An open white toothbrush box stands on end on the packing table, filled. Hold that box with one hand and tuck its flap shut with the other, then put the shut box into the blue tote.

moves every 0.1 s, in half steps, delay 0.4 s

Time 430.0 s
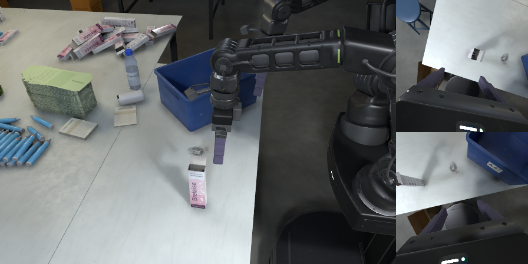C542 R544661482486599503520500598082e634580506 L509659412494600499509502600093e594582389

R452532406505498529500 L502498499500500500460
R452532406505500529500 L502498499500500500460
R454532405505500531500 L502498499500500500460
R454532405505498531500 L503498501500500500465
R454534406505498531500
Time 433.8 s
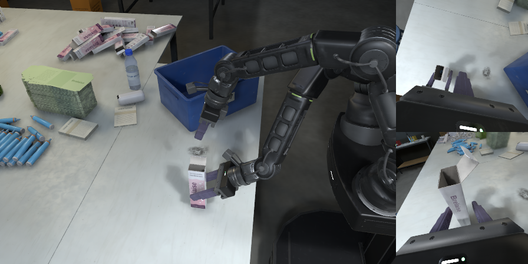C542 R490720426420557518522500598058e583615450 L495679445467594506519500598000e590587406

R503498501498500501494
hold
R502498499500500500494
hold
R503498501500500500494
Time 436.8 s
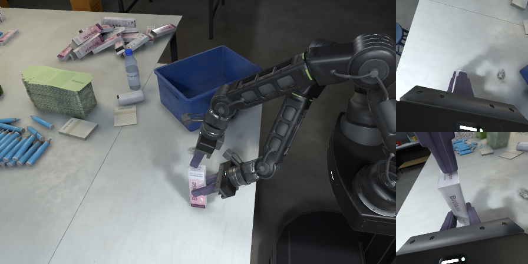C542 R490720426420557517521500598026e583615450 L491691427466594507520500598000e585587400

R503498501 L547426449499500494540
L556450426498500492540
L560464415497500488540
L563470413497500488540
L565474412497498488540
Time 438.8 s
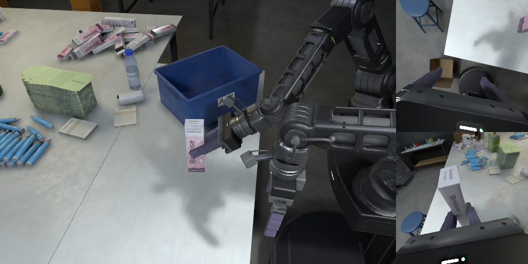C542 R490671425418557505506500600026e600590469 L537667366493600502520499598110e622591339

hold
hold
hold
hold
hold
R502498547498498501500
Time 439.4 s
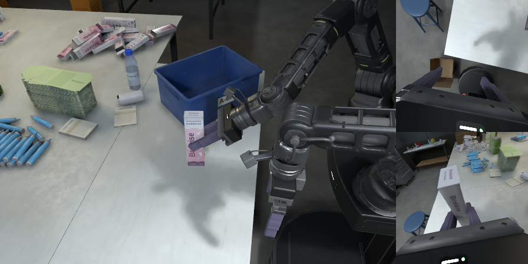C542 R490666425418558504505500600026e602588472 L537667366493600502520500598110e622591339

R502498594498496501500
R502498614500494500500
R501498612
R500498608500496500500
R500498608500496500500
R500498610500496500500
R500496608500496500500
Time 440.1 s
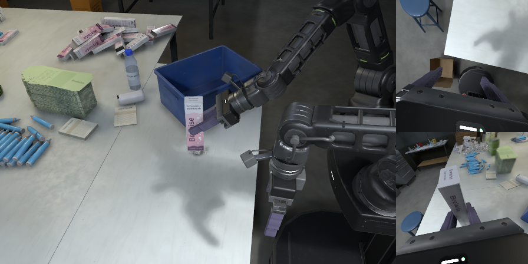C542 R489666441418557502502500600026e606585481 L537667366493600502520500598110e622591339

R501496607500496500500
R502498609
R500498610500496500500
R499496606
R500496608500496500500
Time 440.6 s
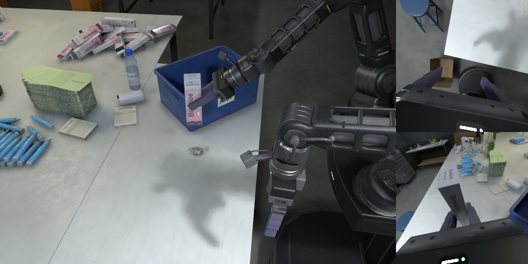C542 R488665474418557498498500600026e613583496 L537667366493600502520500598110e622591339

R500496608500496500500
R501496607500496500500e503516540
R501496607501496502500e501518541
R500498610e493518532
R498500605498496501500e484518527
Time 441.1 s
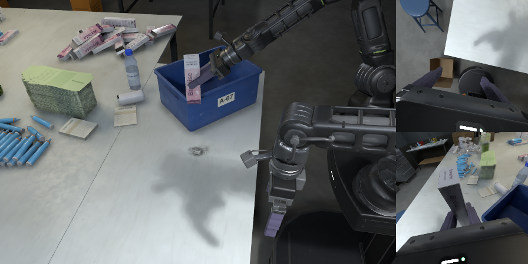C542 R488666504418558495494500600026e617585506 L537667366493600502520500598110e622591339

R500510604500496500500e479524530
R500522604501496502500
R500540595
R499556584500498500500
R502574570500498500500
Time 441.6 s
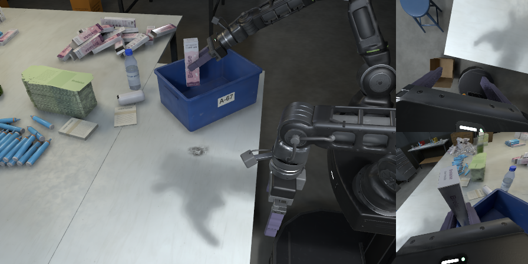C542 R487666534419558492490500600026e615589516 L537667366493600502520500598110e622591339

R502586556501498502500
R501594544501498502500
R501598535e476566544
R503600530500498500500
R502598528
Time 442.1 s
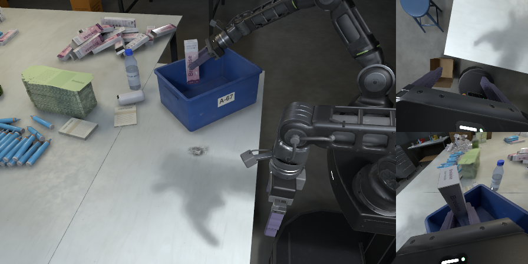C542 R486682557419558489487500599026e607601526 L537667366493600502520500598110e622591339

R500584520
R501566513
R503546505
R503530501
R501514497
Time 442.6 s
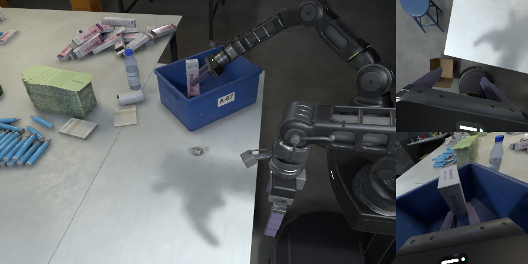C542 R486710566419558487485501599026e599619537 L537667366493600502520500598110e622591339

hold
hold
hold
R503506497500498500529
hold
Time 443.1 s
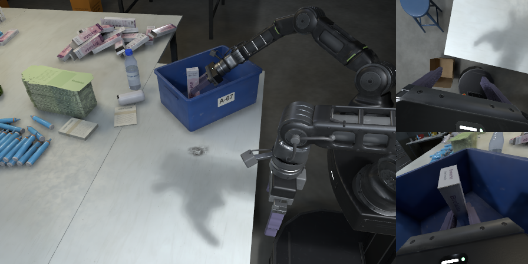C542 R486719568419557488485500599026e597628540 L537667366493600502520500598110e622591339

hold
hold
R500496500
hold
hold
hold
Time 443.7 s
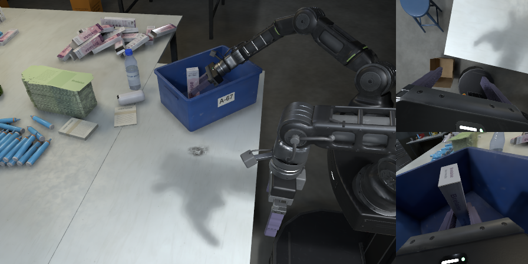C542 R486720568419557487484500599034e597628540 L537667366493600502520500598110e622591339

R504492498500500500520
R511466499
R517436503
R521422501
R525422502e530446488
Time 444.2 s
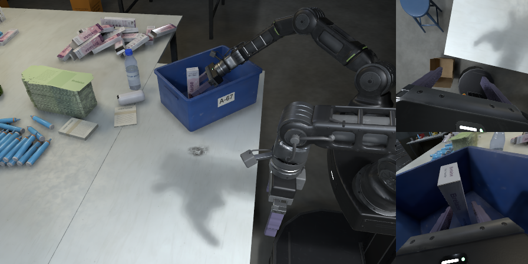C542 R486720568419557487484500599055e597628540 L537667366493600502520500598110e622591339

R533420505
R540418506
R546420505
R551420505
R555420505
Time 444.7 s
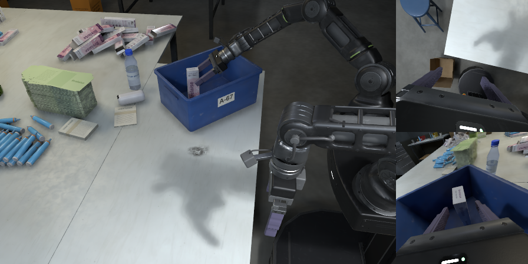C542 R491702568419557487485500599075e602616537 L537667366493600502520500598110e622591339

R556420507
R554420508
R552426507
R532454503
hold
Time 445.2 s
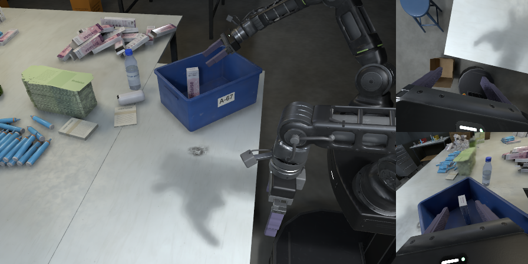C542 R505679570419557488485500599075e614600531 L537667366493600502520500598110e622591339

hold
hold
hold
hold
R504498498
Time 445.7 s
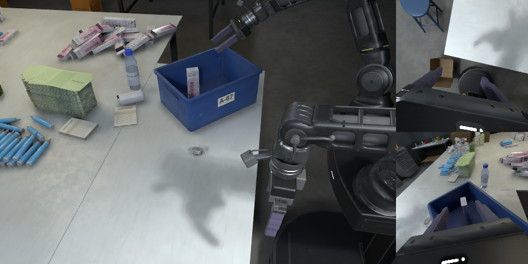C542 R513667572419557487484500599075e623593526 L537667366493600502520500598110e622591339

R503496497
hold
hold
hold
hold
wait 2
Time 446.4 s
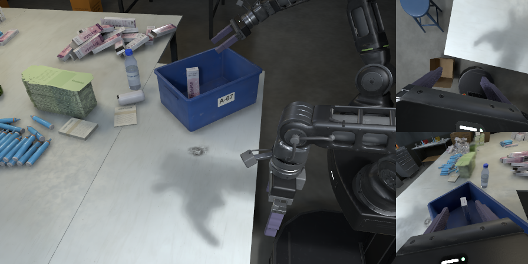C542 R513667572419557487484500599075e623593526 L537667366493600502520500598110e622591339

hold
hold
hold
hold
hold
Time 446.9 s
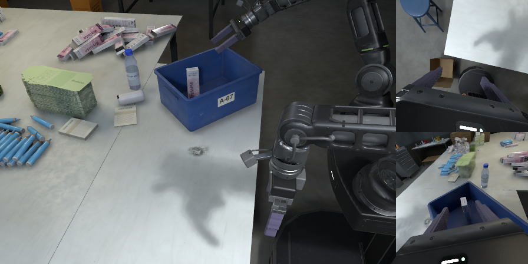C542 R513667572419557487484500599075e623593526 L537667366493600502520500598110e622591339

hold
hold
hold
hold
hold
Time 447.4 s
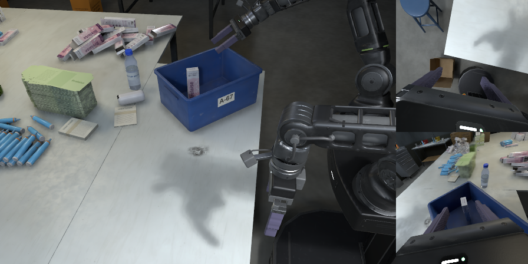C542 R513667571419557487484500599075e623593526 L537667366493600502520500598110e622591339

done
